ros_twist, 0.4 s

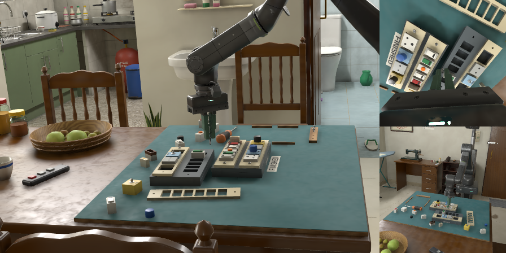R 675 -130 121, 0 0 -100, 85 53 0, 8. Base. Camera 413 1401 573, 20 -94 -26, -98 -19 -7

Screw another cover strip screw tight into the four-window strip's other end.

twist: {linear: {x: 0.180, y: 0.189, z: -0.003}, angular: {x: 0.00, y: 0.01, z: 1.31}}
gripper: {position: 0.000}
cmd_vel: {linear: {x: 0.000, y: 0.000}, angular: {z: 0.000}}
